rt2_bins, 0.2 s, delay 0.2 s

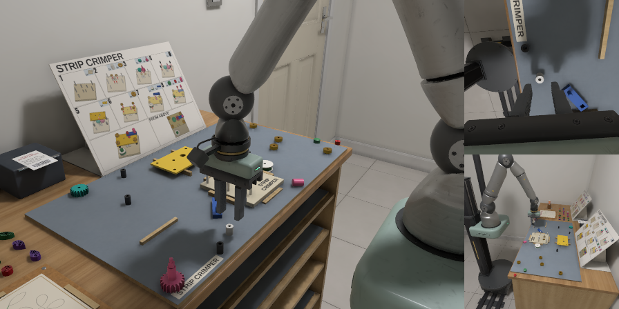R 395 135 61, 0 0 -100, 100 2 0, 31. Base. Camera 23 670 486, 51 -74 -43, -82 -57 1

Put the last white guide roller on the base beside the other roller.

0 128 128 128 128 128 128 184 128 128 128
